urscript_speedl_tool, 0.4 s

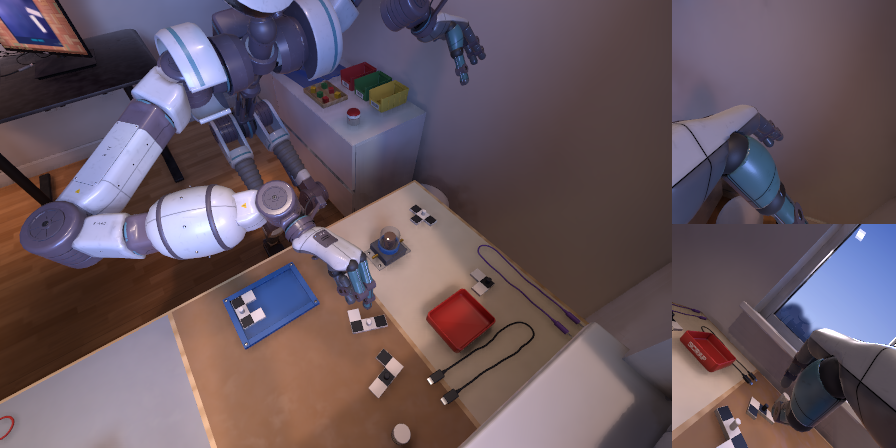R 23 594 279, 30 81 -51, 66 -56 -51, 12, tips 22 35 153, 23 81 154, 9 55 93. L 344 398 844, 58 75 -33, -50 0 -87, 119, tips 21 14 152, 30 -130 154, 6 -130 154. Base. Camera 720, -3 78 62, 100 3 0

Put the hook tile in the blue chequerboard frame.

speedl(in_tool([0.035, -0.004, 0.076, 0.64, -0.31, 0.07]), a=5) # right
rq_move(229) # right
set_thumb([0.000, 0.000, 0.000]) # right
set_index([0.000, 0.000, 0.000]) # right
set_middle([0.000, 0.000, 0.000]) # right
speedl(in_tool([0.000, 0.000, 0.000, 0.00, 0.00, 0.00]), a=5) # left
rq_move(0) # left
set_thumb([0.000, 0.000, 0.000]) # left
set_index([0.000, 0.000, 0.000]) # left
set_middle([0.000, 0.000, 0.000]) # left
set_base([0.000, 0.000, 0.000])
